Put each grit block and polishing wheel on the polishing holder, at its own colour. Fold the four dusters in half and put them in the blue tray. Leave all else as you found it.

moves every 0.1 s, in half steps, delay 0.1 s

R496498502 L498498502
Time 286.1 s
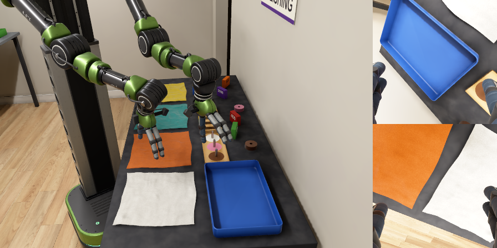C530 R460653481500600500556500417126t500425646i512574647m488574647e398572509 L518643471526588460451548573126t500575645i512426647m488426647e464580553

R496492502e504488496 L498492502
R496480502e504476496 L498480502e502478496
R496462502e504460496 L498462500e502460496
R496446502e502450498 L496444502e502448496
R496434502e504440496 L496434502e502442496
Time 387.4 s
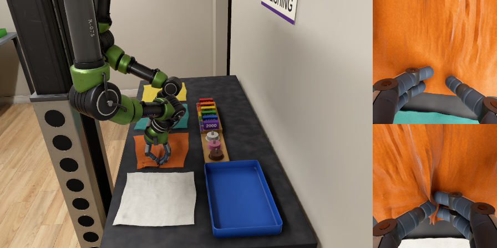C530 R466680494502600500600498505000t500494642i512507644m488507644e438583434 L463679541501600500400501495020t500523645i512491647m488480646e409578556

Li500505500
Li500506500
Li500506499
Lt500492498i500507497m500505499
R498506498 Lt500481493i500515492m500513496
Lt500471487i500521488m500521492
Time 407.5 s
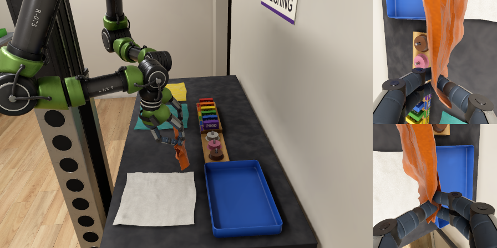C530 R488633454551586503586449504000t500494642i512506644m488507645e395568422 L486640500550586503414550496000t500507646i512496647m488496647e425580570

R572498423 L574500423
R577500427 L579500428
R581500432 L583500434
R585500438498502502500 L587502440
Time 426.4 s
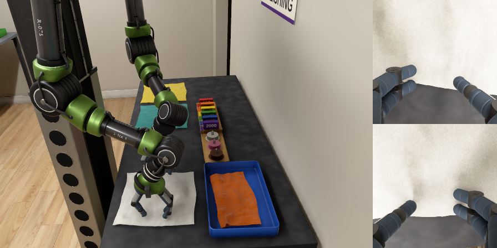C530 R468677423503600500600497500050t500466646i512533647m488532647e410581441 L469675469503600501400503500050t500534645i512467647m488467647e453583541

L492528501
hold
R498500502
hold
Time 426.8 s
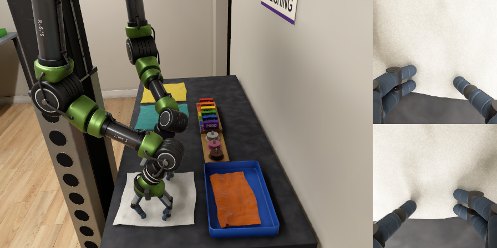C530 R468678423502600500600498500050t500466646i512533647m488532647e411581441 L468678469502600500400502500050t500534645i512467647m488467647e453583539

hold
R498502502 L500502502
R498504502 L500504502
R500506502 L500506502
R500504500 L500506500
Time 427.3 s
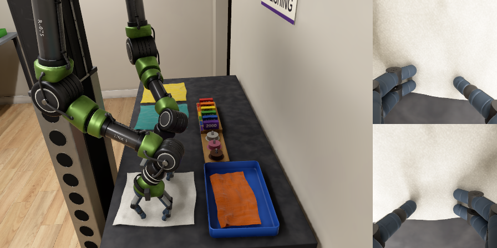C530 R468679423502600500600498500050t500466646i512533647m488532647e411581441 L468679469502600500400502500050t500534645i512467647m488467647e453583539

R500502500 L498506500
R500502500
L498504502
R498502502 L500504502500500500500
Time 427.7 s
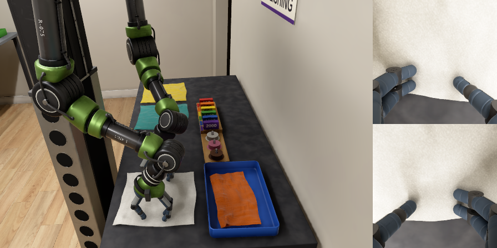C530 R468679423502600500600498500050t500466646i512533647m488532647e411581441 L468679469502600500400502500050t500534645i512467647m488466647e454583539

R498504502 L500502500
hold
Rt500502499i500498499m500497499 L498502502t500497500i500503500m500503500
R496502502t500507499i500494499m500494499 L496502502t500490499i500508499m500508499
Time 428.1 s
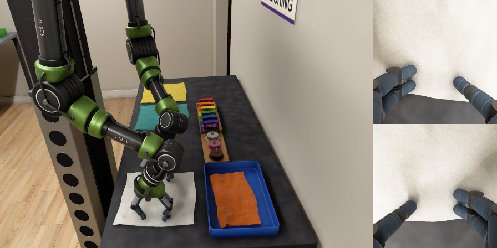C530 R468679423502600500600498500049t500466645i512533647m488532647e411581441 L468679469501600500400501500050t500534645i512467647m488467647e454583539

Rt500515497i500488498m500488498 L494502502t500481496i500515497m500515497
R494500500t500525492i500481495m500481495 L492502501t500472490i500522494m500524493
R494500500t500528489i500478493m500478493 L492502501t500476490i500520494m500523493
R492500501t500493503i500504502m500505502 L492500501t500511504i500493502m500494502
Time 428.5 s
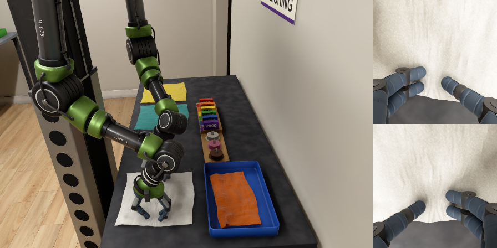C530 R467680422502600500600498500010t500488639i512516642m488515643e411581441 L467680469502600500400502500004t500508638i512487642m488487642e454583539

R492502501t500485507i500509504m500510504 L494502502t500518508i500488505m500488505
R492502501t500482508 L492502501
R492502501t500495502i500503501m500503501 Lt500506503i500497502m500497502
R490504501t500496502m500501501 L492504501t500505502i500499501m500498501
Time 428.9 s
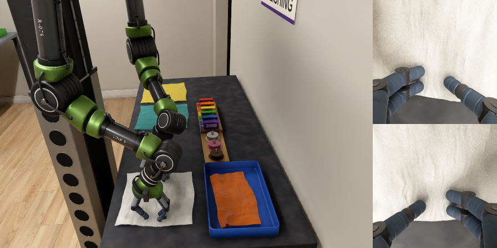C530 R466680423502600500600498500027t500479644i512523646m488523646e410581441 L466680469502600500400502500026t500521644i512478646m488478646e453583539

R490504501t500500501i500498500m500498500 L492504501t500500501i500502500m500501500
R488502501t500508498i500492498m500492498 L490504501t500493498i500508498m500507498
R488502501t500517493i500484495m500483495 L490504501t500485494i500515495m500514496
R488502501t500524488i500479492m500477492 L490502501t500477489i500522492m500521493
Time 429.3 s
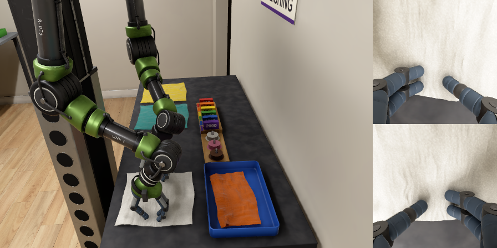C530 R465680423502600500600498500014t500486642i512517645m488518645e409581442 L465680469502600500400502500016t500515643i512481645m488482645e453583540

R492500501t500521489i500482493m500480492 L492500501t500479489i500520492m500519493
R494500502t500511495i500489496m500488496 L492498499t500487494i500513496m500513496
R500500502t500484509i500511506m500511506 L500500502t500516509i500489506m500489506
Rt500483509 Lt500517509m500488506
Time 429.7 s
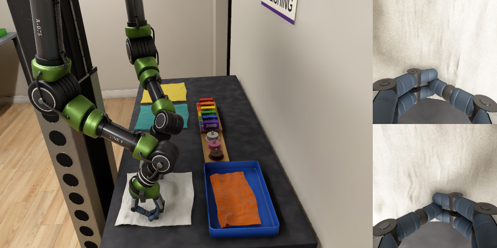C530 R464680423502600500600498500000t500500636i512506641m488505641e408581442 L464680469502600500400502500000t500501636i512495641m488495641e453583540

Rt500483508 Lt500516508
R500498500m500508503 Lt500508503i500493502m500492502
Rt500494502i500504501m500507502 Lt500506503i500495502m500493502
Rt500494503i500504502m500506502 Lt500507502i500495501
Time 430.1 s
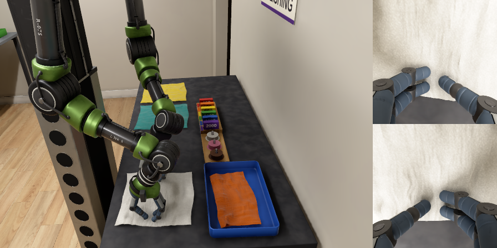C530 R464680423502600500600498500013t500485644i512516646m488514646e409581442 L464680469502600500400502500011t500514644i512485646m488485646e453583540

Ri500502501m500506502 Lm500494502
Rt500494503 Lt500508502i500495501
Rt500494502m500505501 Lt500508502
Ri500499500m500504501 Lt500506502i500498501m500496501
R496500502t500493502 L498500502t500505502i500500501m500498501
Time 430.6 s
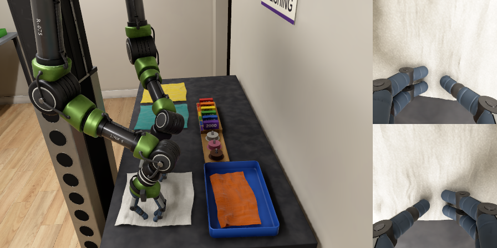C530 R465679423502600500600498500016t500484645i512517647m488518647e409581442 L465679469502600500400502500016t500516645i512482646m488484646e453583540

R496494502t500492502i500501500m500503501 L498494502t500507502i500498501m500495501
R496492502t500482501i500510500m500512500 L498490502t500517501i500488500m500486500
R498492500t500473499i500518500m500518499 L498490500t500525500i500480500m500478500
R500492500t500472498i500524500m500521499 Lt500523499i500478499m500478499
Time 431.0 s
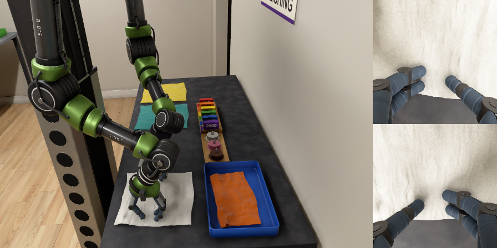C530 R464679423502600500600498500032t500473647i512521647m488524648e408580442 L465679469502600500400502500033t500526646i512477647m488476647e453583540

R502496500t500486498m500515499 L502496500t500513499
R502498500t500497500 L504498502m500493499
R504500500t500503500 L506500500i500497500m500498500
R504500500 L506500500
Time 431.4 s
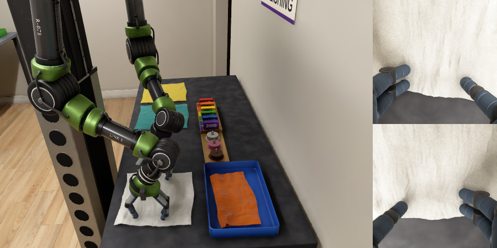C530 R465678423502600500600498500069t500455645i512541647m488542646e408580442 L465678469502600500400502500068t500544645i512458646m488458646e453583540

R504500500 L506500500
R504500500t500501500 L506500500
R504500500 L506500500
R504500500 L506500500
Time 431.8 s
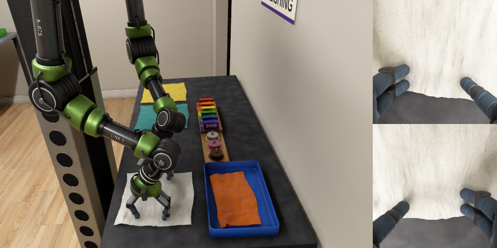C530 R465678422502600500600498500068t500456645i512542647m488542646e409581442 L466678469502600500400502500068t500544645i512458647m488458646e453583540

L506500500
R502500502
hold
L500500502
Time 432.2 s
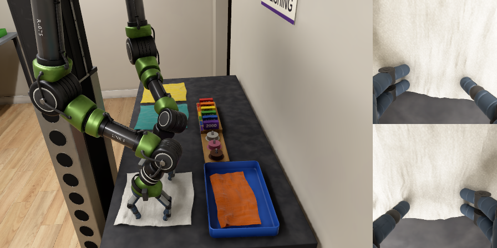C530 R466678422502600500600498500068t500457645i512542647m488542646e409581441 L467678469502600500400502500068t500544645i512458647m488458646e453583539

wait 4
R500502500 L498504500
R500506500 L498508500
R500510500 L500510500
R498510502 L500510502
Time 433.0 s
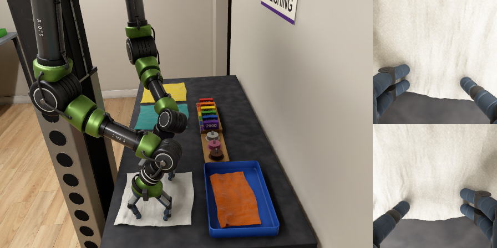C530 R466679422502600500600498500068t500457645i512542647m488542646e410581441 L467679469502600500400502500068t500544645i512458647m488458646e454583539

R498508502 L500510502
R498508502 L500510502
R500506500500500500500 Lt500499500
Rt500502501i500499500m500498500 L498508502t500498500i500502500m500501500
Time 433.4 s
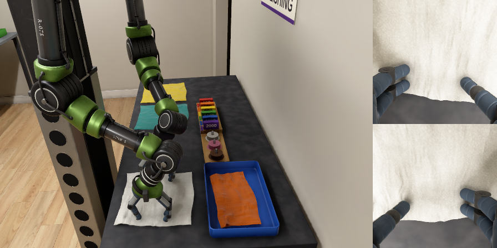C530 R466679422501600500600499500068t500457645i512542647m488542646e411581441 L467680469502600500400502500068t500544645i512458647m488458646e454583538

Rt500505500i500497500m500496500 L498506502t500495500i500504500m500504500
Rt500511499i500492499m500492499 Lt500488499i500509499m500509499
Rt500517498i500487499m500488499 Lt500482498i500513499m500514499
Rt500516498i500487499m500487499 Lt500481498i500514499m500515499
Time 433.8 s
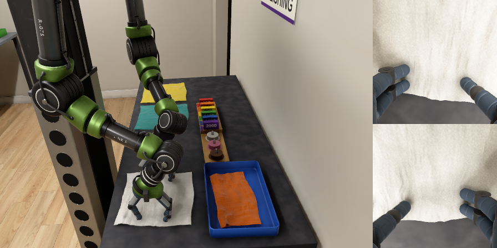C530 R466680422501600500600499500062t500461645i512540646m488539646e411581441 L467680469502600500400502500062t500540645i512461646m488461646e454583539

R498504502t500514498i500487499m500488499 L500504502t500482497i500515498m500515498
Rt500507499i500490499 Lt500491499m500512499
Rt500501500i500493499m500496500 Lt500498500i500508499m500507499
Rt500494502i500499501m500502501 Lt500508502i500498501m500498501
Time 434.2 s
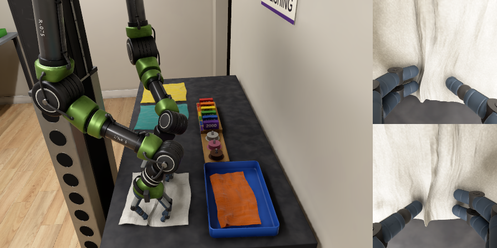C530 R467680422502600500600498500038t500476643i512532646m488529645e411581441 L468680469502600500400502500031t500521642i512473645m488473645e454583539

Rt500489502i500503501m500506501 Lt500514503i500491502m500492502
Rt500488502i500506501m500507501 L496504502t500514503i500489502m500491502
Rt500488502i500506501m500507501 Lt500514502i500489501m500491501
Rt500488502m500507501 Lt500513501i500491501m500491501
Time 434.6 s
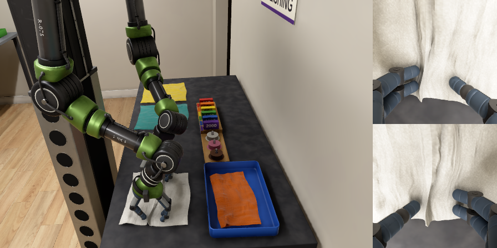C530 R466680422502600500600498500046t500469644i512533646m488533646e411581441 L467680469502600500400502500044t500530645i512468646m488469646e454583538

Rt500489502i500505501 L498506504t500513501i500492501m500492501
Rt500488501m500505501 Lt500512501m500493501
Ri500504500 Lm500493501
Rt500491501i500502500m500501501 Lt500505501i500498501m500497501
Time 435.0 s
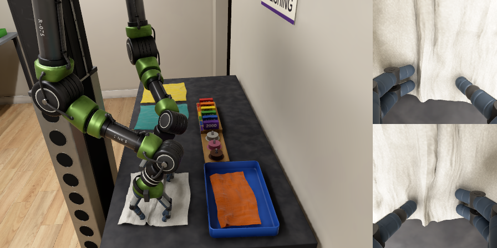C530 R467679422502600500600498500053t500466645i512536647m488537647e411581441 L467680469502600500400502500056t500538645i512464647m488465646e454583538

R496506500t500499500i500499500m500499500 Lt500496500i500503500m500503500
Rt500509499i500493499m500494499 Lt500485497i500511498m500511498
Rt500517497i500487498m500488498 Lt500475494i500518496m500518496
Rt500525493i500482496m500482496 Lt500473492i500521495m500521495
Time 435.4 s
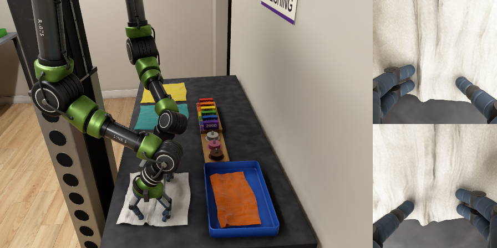C530 R466680422502600500600498500050t500467645i512532646m488536646e411581441 L467680469502600500400502500041t500528643i512470646m488470645e454583538

Rt500527491i500480495m500477495 Lt500480494i500519496m500520496
Rt500516495i500487497m500481496 L498504502t500493499i500510499m500511499
R496502502t500504501i500494500m500491500 Lt500501503i500503501m500504501
R498502502t500496505i500500502m500498502 L498504500t500505505i500499503m500499503
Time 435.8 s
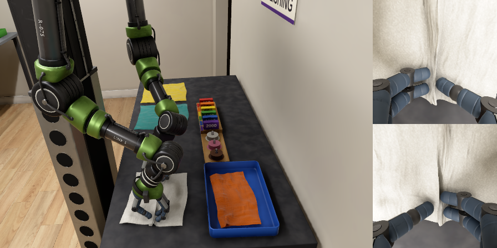C530 R466680422502600500600498500007t500491638i512515642m488516643e411581441 L467680469502600500400502500008t500511639i512486643m488487643e454583538

R498504502t500494505i500502503m500502503 L498506502t500506505i500497503m500498503
Lt500514504i500486504m500486504
R498506500t500497502i500502502m500503502 Lt500523503i500477503m500476503
R500500500m500502502 L500500500t500527503i500473503m500473503
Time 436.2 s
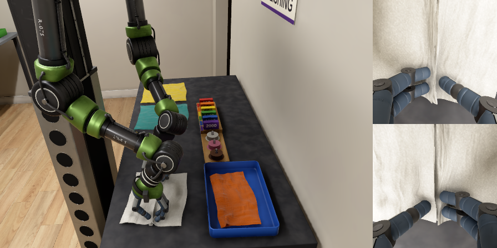C530 R466680422502600500600498500012t500486643i512515644m488516644e411581441 L467680469502600500400502500019t500518643i512482645m488483644e454583538

Lt500526502i500474502m500473502
Rt500499501i500501501 Lt500520501i500479501m500479501
Rm500501501 Lt500514501m500486501
Lt500508501i500492500
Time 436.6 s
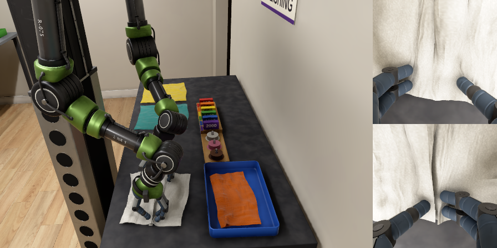C530 R466680422502600500600498500013t500485644i512515645m488516645e411581441 L467680469502600500400502500065t500541645i512459646m488459646e454583538

Rt500499501i500501501 Lt500504501i500496500m500496501
Rm500502501 Lt500501501i500504501m500498501
Rt500498501i500502501 Lt500499501i500510500m500501501
Lt500497501i500512500m500503501
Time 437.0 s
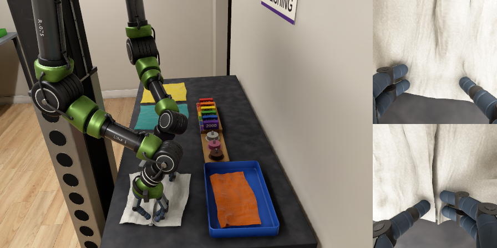C530 R466680422502600500600498500013t500485644i512515645m488516645e411581441 L467679469501600500400501500066t500542646i512458647m488458647e454583538

Rm500502501 Lt500496501i500510500m500505501
Lt500494500m500506500
Lt500493500m500508500
Lt500491500m500510500
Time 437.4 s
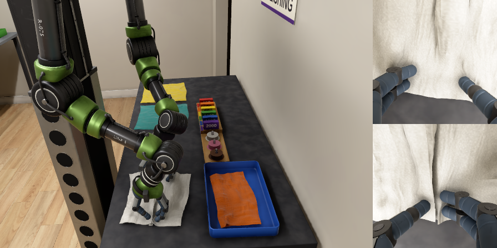C530 R466680422502600500600498500013t500485644i512515645m488516645e411581441 L467679469501600500400501500061t500541646i512468647m488458647e454583538

Rt500497501 Lt500490500m500512499
Lt500489499m500513499
Lt500489499m500513499
Lt500492499i500498500m500507499
Lm500505499
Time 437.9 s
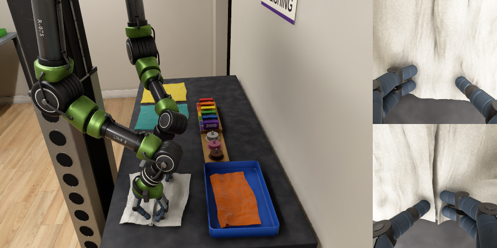C530 R466680422502600500600498500013t500485644i512515645m488516645e411581441 L467679469501600500400501500048t500533646i512468647m488467647e454583538

Rm500503501 Lt500497499i500497500
Lt500498499m500503499
Lm500502499
Lt500499500i500497500
Lt500498500i500499500m500503500
L500506504
Lt500497500
Lt500495500i500504500m500504500
Lt500486497i500511498m500510498
Lt500477493i500518496m500517496
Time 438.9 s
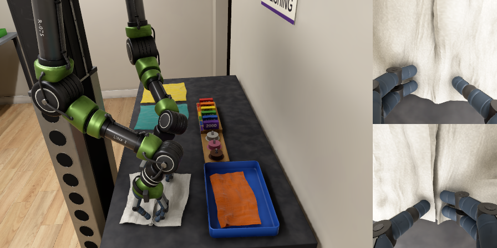C530 R466680422502600500600498500014t500485644i512515645m488516645e411581441 L467680469501600500400501500045t500532645i512469646m488470646e454583538

Lt500477492i500518495m500519495
L498506502t500484494i500515496m500517496
Lt500496501i500506500m500508500
L498502500t500503504i500500502m500501502
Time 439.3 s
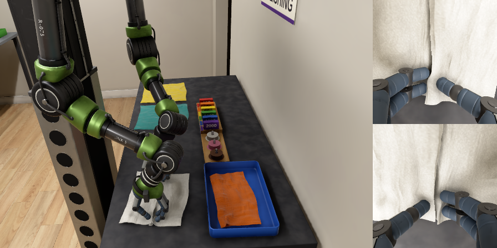C530 R466680422501600500600499500014t500485644i512515645m488516645e411581441 L467681469502600500400502500003t500508638i512487642m488487642e454583538

L498504500t500506505i500498503m500498503
Li500497503
L500508500t500505503m500497503
Lt500505503i500496502
L498506500i500496502
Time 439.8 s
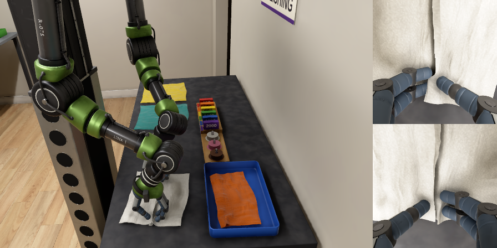C530 R466680422502600500600498500014t500485644i512515645m488516645e411581441 L467680469502600500400502500006t500511642i512488644m488488644e454583538

Lt500507503i500494502m500495502
L498506500t500511503i500491502m500491502
Lt500514503i500489502m500488502
Lt500515503i500488502m500488502
L500504502t500516504i500488503m500487503
Lt500516504i500489503m500488503
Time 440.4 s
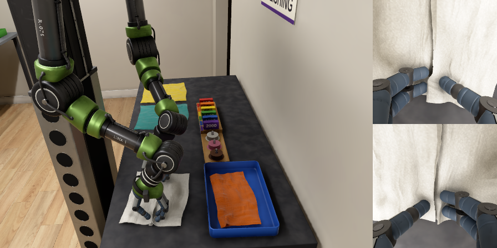C530 R466680422502600500600498500014t500485644i512515645m488516645e411581441 L467680469502600500400502500016t500515643i512482645m488483644e454583538

Lt500516504i500490503m500489503
L498508504t500511503i500495502m500494502
Lt500506502i500498501m500497501
L498508504t500499500i500502500m500502500
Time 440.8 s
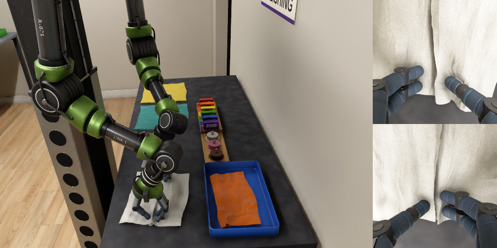C530 R466680422502600500600498500014t500485644i512515645m488516645e411581441 L468680469502600500400502500028t500522644i512477647m488476646e454583538

Lt500494499i500505499m500505499
L498506504t500490497i500509498m500508498
Lt500483493i500515495m500515495
Lt500479491i500518494m500519494
Lt500508504i500496502m500500502
hold
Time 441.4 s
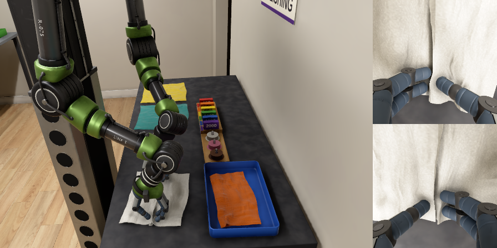C530 R466680422501600500600499500014t500485644i512515645m488516645e411581441 L467680469502600500400502500000t500505638i512491642m488490642e454583538

R498500500 Lt500519508i500488505m500489505
Lt500511503i500490503m500489503
Lt500510503i500492502m500490503
R500500500 Lt500509502i500492501m500491502
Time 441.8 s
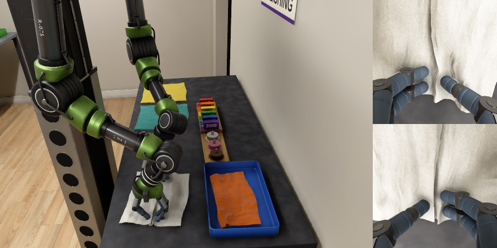C530 R466680422502600500600498500015t500484644i512516646m488517645e411581441 L467680469502600500400502500018t500518645i512482646m488483646e454583538

Lt500509502i500493501m500491502
Lt500509502i500494501m500492502
Lt500509502m500492502
hold
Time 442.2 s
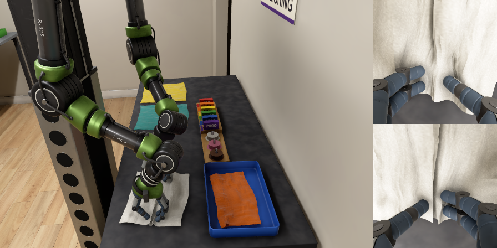C530 R466680422502600500600498500016t500483645i512516646m488518646e411581441 L467679469502600500400502500025t500521645i512478647m488479646e454583538

Li500498501
hold
Rt500501500i500499500m500499500 L498506504
R500498502t500505499i500497500m500497500 L498504504i500499501m500494502
Rt500511496i500492498m500492498 Lt500507502
Rt500518492i500486495m500486495 Li500500501
Rt500517492i500486495m500486495
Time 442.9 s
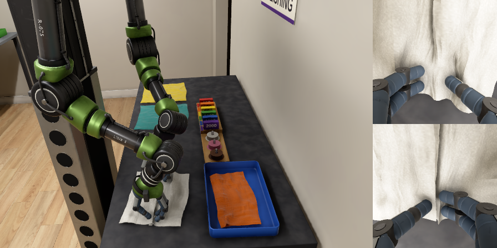C530 R466679422502600500600498500001t500493642i512511645m488511644e411581441 L467679469502600500400502500027t500523646i512478647m488478647e454583539

Rt500509496i500491497m500492497 Li500501501m500496502
Rt500502501i500497500m500497500 Lt500505502
Rt500499502i500500501m500500501 Li500501500
Rt500497502i500501501m500501501 Lt500503501m500497501
Rt500497502 Li500502499
Rt500497502i500501501m500501501
Rt500497502i500502501 Lt500502500m500498500
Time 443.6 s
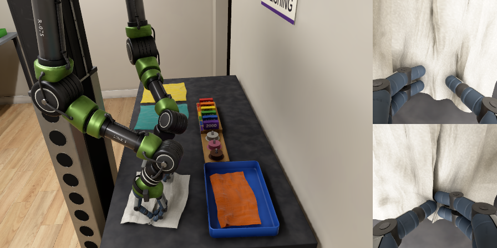C530 R466679422502600500600498500001t500492644i512509645m488511645e410581441 L467679469502600500400502500027t500523646i512480647m488478647e454583539

Rm500502501
Rt500498501m500501501
Lt500501501
Rt500498501i500501501 Lm500500501
hold
Lt500501500
Lm500501500
hold
Lt500499500
Lm500502500
Lm500502499
hold
Lt500498500
Lm500502500
Lm500502500
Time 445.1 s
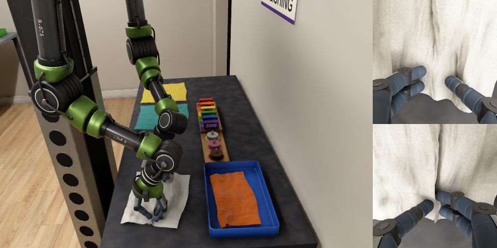C530 R466679422502600500600498500004t500490645i512510646m488512646e410581441 L467679469501600500400501500025t500522646i512480646m488480647e454583539

Lt500498500
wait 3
Li500500499
hold
Lt500497499
hold
Lm500502500
Li500500501
hold
hold
Lt500499500
hold
hold
Lt500500501
Lt500501501i500499500
hold
Lm500501500
Lt500502500m500501500
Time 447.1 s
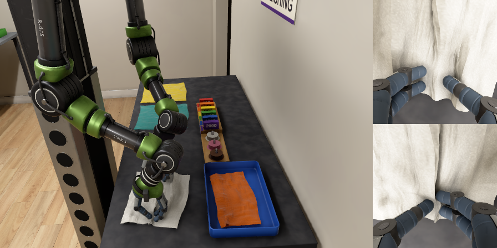C530 R466679422502600500600498500004t500490645i512510646m488512646e410581441 L467679469502600500400502500022t500519645i512480647m488481647e454583539

Lm500500501
Lm500499500
Lt500502501
Lt500502501m500499500
Lt500503501
hold
Rt500498500i500501500
Rt500497500i500502500m500501500
Rt500496500i500503500 Lt500504501
Rt500496501 Lm500499501
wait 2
Rt500497501 Lt500505501
